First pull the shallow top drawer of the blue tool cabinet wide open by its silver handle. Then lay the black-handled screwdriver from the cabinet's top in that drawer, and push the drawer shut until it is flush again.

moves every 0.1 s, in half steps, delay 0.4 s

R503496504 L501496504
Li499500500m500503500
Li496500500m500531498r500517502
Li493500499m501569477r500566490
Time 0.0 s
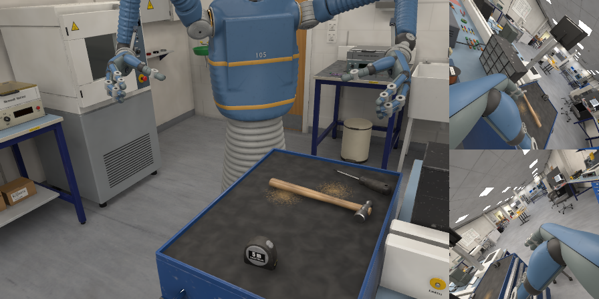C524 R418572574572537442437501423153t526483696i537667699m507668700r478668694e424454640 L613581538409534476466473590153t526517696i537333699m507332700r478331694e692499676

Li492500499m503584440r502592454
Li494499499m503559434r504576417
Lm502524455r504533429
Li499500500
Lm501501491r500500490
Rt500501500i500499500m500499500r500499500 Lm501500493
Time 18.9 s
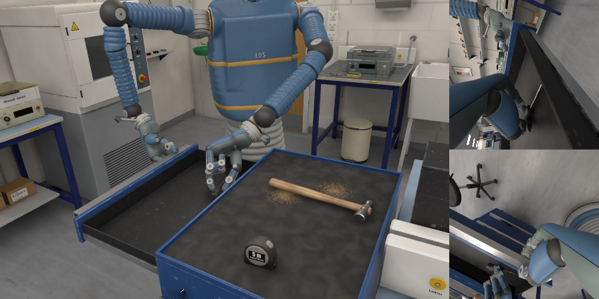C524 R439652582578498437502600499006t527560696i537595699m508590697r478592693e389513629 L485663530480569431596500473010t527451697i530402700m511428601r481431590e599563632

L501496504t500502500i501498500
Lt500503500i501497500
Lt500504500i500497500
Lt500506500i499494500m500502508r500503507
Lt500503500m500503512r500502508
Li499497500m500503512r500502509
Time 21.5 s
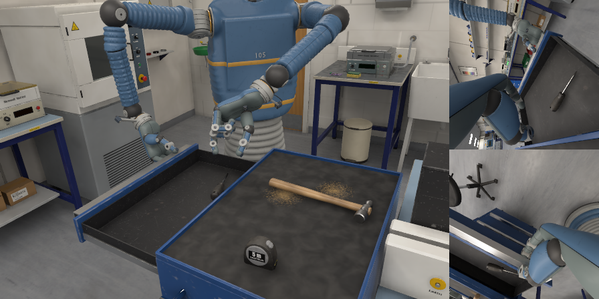C524 R439652582578498437502600499006t527560696i537595699m508590697r478592693e389513629 L496623524480570431596500473036t526468698i527382700m511430620r481435606e611530628

L505494503
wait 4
R513500492
R533500480
R562500463m500498499r501498500
R590498446 L502498502
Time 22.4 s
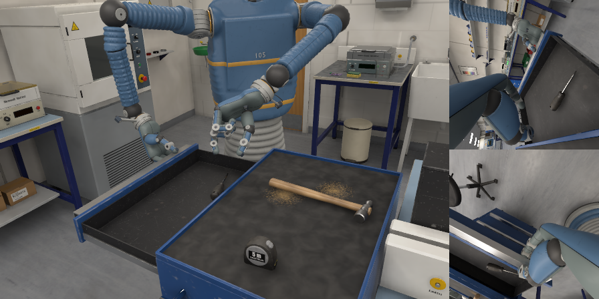C524 R439652582578498437502600499006t527560696i537595699m508590697r478592693e389513629 L496623524481570431596500473036t526468698i527382700m511430620r481435606e612530628

R608498434
R617498429 L502498502
R621498426
R621498426
R621498428 L501494504
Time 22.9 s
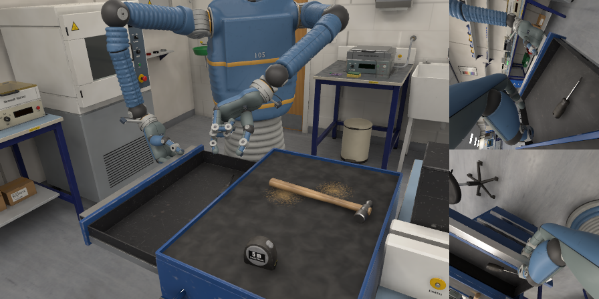C524 R447652577578498437502600499005t528560696i537594699m508588696r479590693e391513626 L496623524481570431596500473036t526468698i527382700m511430620r481435606e611530628

R621498428
R623500428e567512456
R623500428e536524473 L503496504
R623500428e514536485
R620498430e503548491
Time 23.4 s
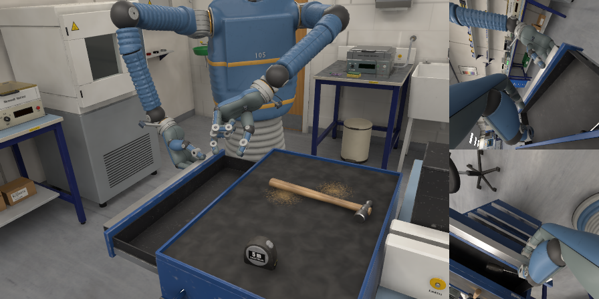C524 R471652562578498437502600498005t527560696i537594699m508588696r479590693e402514617 L496623524481570431596500473036t526468698i527382700m511430620r481435606e611530628

R610498434e505550491
R603498439e512550488 L501496504
R588498448e516546487
R576498456e524536484
R559498467e529524483
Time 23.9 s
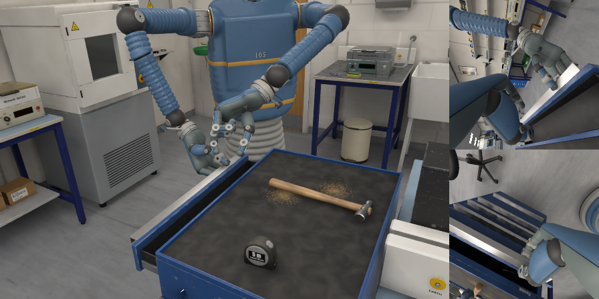C524 R494652547578498437502600498005t528560696i537593699m508588696r479590693e408520612 L496623524481570431596500473036t526468698i527382700m511430620r481435606e611530628

R546498476e531514482
R535500482e533510482
R528498485
R526500487
R521500490503502504500
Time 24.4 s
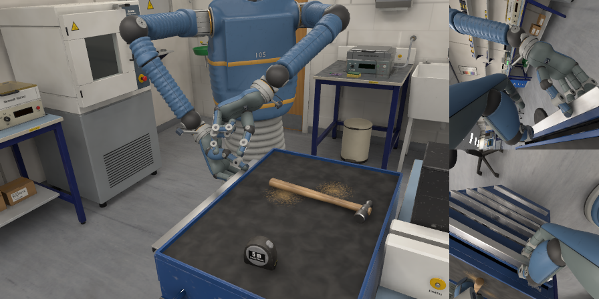C524 R510652537578498437501600499005t528560696i537594699m508588696r479590693e410527610 L496623523481570431596500473036t526468698i527382700m511430620r481435606e611529628

R511500496
hold
L501496504
L502496502
R500500502
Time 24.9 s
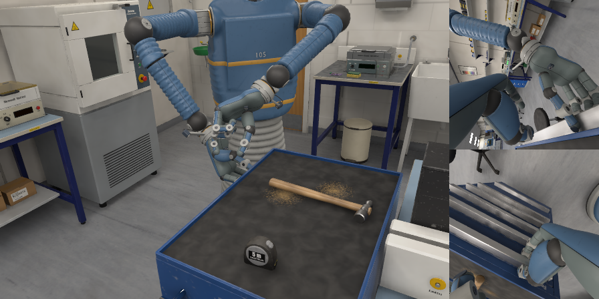C524 R516652533578498437502600499005t528560696i537594699m508588696r479590693e415529608 L496623523481570431596500473036t526468698i527382700m511430620r481435606e611529628

hold
R503496504500500500500
Rt502524491m500499499r499500500 L501496504
hold
hold
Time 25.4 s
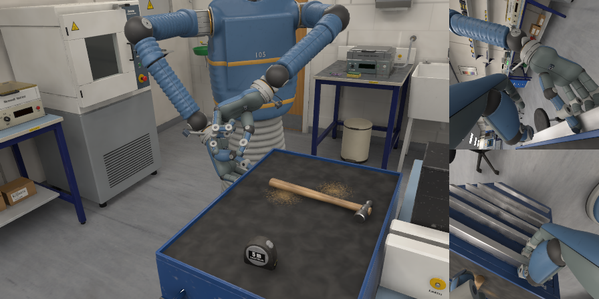C524 R516652533578499437501600499005t528560696i537593699m508588696r479590693e416528607 L496623524481570431596500473036t526468698i527382700m511430620r481435606e611530628

R503496504500500500500
hold
hold
hold
Rt502517494i499488496
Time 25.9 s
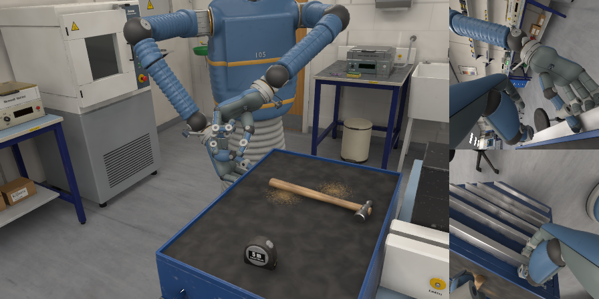C524 R516652533578498438502600499004t528560696i537594699m508588696r478591693e415529608 L496623523481570431596500473036t526468698i527382700m511430620r481435606e611530628

Rt500505499i500496499
Rt500499500i500501500m500501500r500501500
R503496504t500498500i500502500m500503500r500503500
Rt500497500i500504500m500504500r500504500
Rt500496500i500505501m500506501r500506500
Rt500485501i500516501m500516502r501511500
Rt499486501i500517501m500515503r500514500
Rt499489501i500516500m500512502r500512501
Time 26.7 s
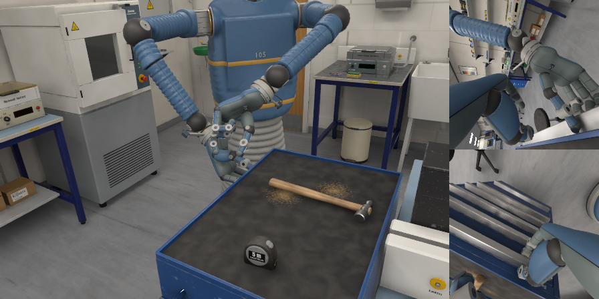C524 R516652533578497438503600499008t528558696i537595699m508589696r478592693e414530608 L496623523481570431596500473036t526468698i527382700m511430620r481435606e611529628

Ri500509500m499509503 L503496504
Ri500498500m499509502
Ri500494500m499508502
R501496504t500498500i500495500m500509502r500502500
R486500513501502504500m500508503
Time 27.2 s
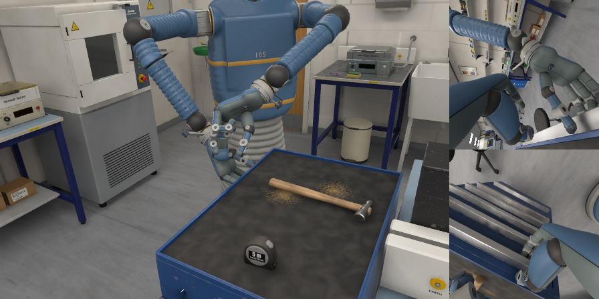C524 R516652533578498438502600499040t527543697i537614700m508604698r478608693e414529608 L496623524481570431596500473036t526468698i527382700m511430620r481435606e611529628

R466506524m500508503r500501500
R444504538501502504500m500501501
R425498550m500496499
R411488558m500495498
R407478561m500496499e407498561
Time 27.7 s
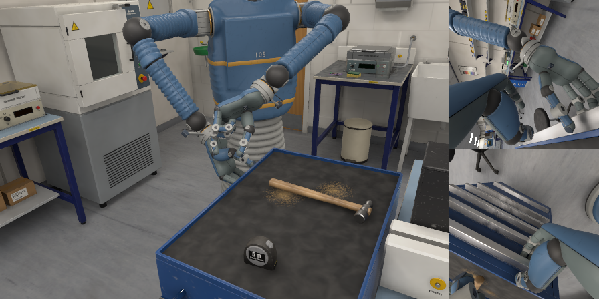C524 R514652534578499438501600500048t526539698i537611700m507615701r478612694e413528609 L496623523481570431596500473036t526468698i527382700m511430620r481435606e611530628

R409472561
R418468555
R431470549
R444472540
R466480526
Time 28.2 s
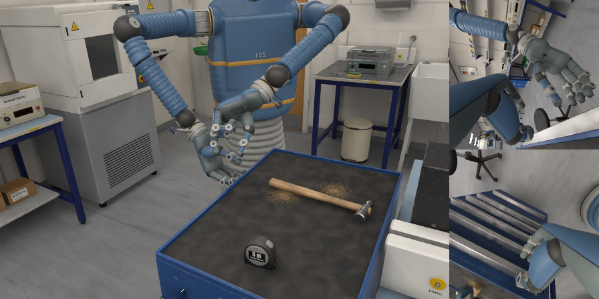C524 R500652543577501437500600501046t526539698i537611700m507612700r478612694e401527616 L496623524480570431596500473036t526468698i527382700m511430620r481435606e611530628

hold
R497492507
hold
hold
hold
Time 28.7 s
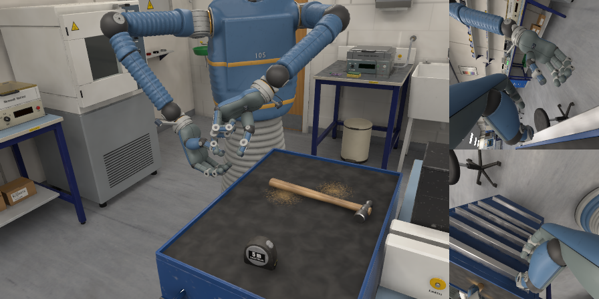C524 R486648552578501437500600501046t526539698i537611700m507611700r478612694e386524629 L496623524481570431596500473036t526468698i527382700m511430620r481435606e612530628

hold
hold
R505494503
hold
hold
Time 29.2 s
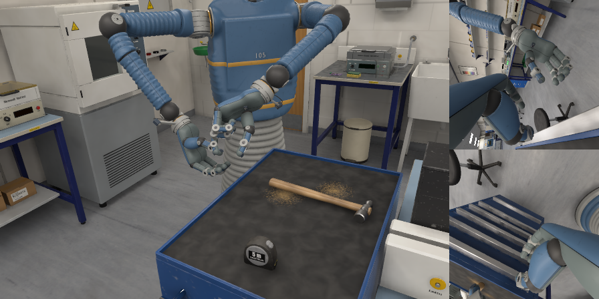C524 R485647552578500437500600500046t526539698i537611700m507611700r478612694e385525630 L496623523481570431596500473036t526468698i527382700m511430620r481435606e612530628

hold
hold
hold
hold
hold
hold
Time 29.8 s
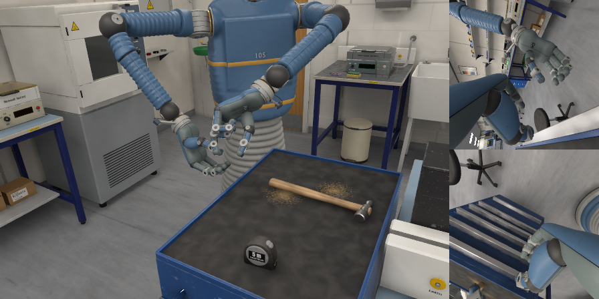C524 R486647552578500437500600500046t526539698i537611700m507611700r478612694e385524630 L496623523481570431596500473036t526468698i527382700m511430620r481435606e612530628

hold
hold
hold
hold
hold
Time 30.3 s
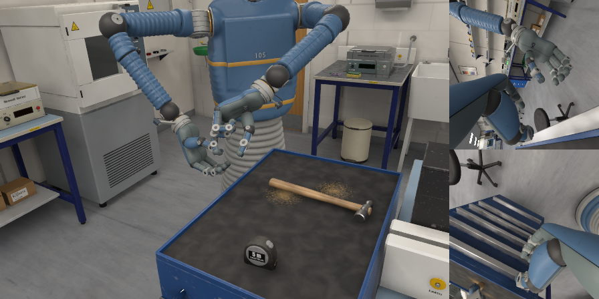C524 R486647552578500437500600500046t526539698i537611700m507611700r478612694e385524630 L496623524481570431596500473036t526468698i527382700m511430620r481435606e612530628

hold
hold
hold
hold
hold
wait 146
done
